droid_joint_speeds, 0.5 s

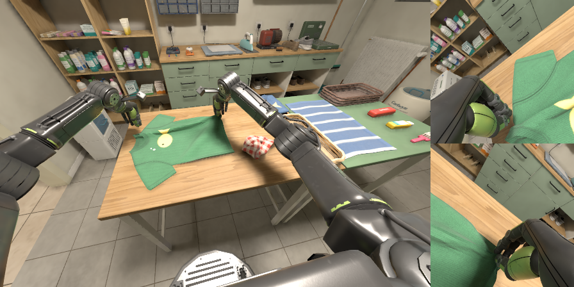R joints 74 18 -53 58 40 -75 30, 699 -156 64, 0 -1 -100, 100 0 0, 0, tips 15 47 122, 23 58 125, 4 56 125, -12 52 122, -27 54 109. L joints 84 30 -77 60 61 -64 33, 697 221 66, 1 0 -100, -100 0 -1, 0, tips 13 -42 123, 22 -49 125, 4 -50 125, -12 -51 122, -28 -53 109. Torso joints 299. Base. Head -12 45. Camera 104 -16 470, 69 -15 -71, -21 -98 0

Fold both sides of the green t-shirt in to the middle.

[0.00, 0.00, 0.00, 0.00, 0.00, 0.00, 0.00, 1.00, 0.000, 0.000, 0.000, 0.000, 0.000, 0.000, 0.000, 0.000, 0.000, 0.000, 0.000, 0.000, 0.000, 0.000, 0.000, 0.00, -0.01, 0.00, 0.01, -0.01, -0.01, 0.02, 0.88, -0.001, 0.028, 0.003, 0.003, -0.024, 0.001, 0.000, -0.022, 0.002, 0.000, -0.013, -0.001, 0.000, -0.019, 0.000, 0.000, 0.000, 0.000, 0.000, 0.00, 0.00]
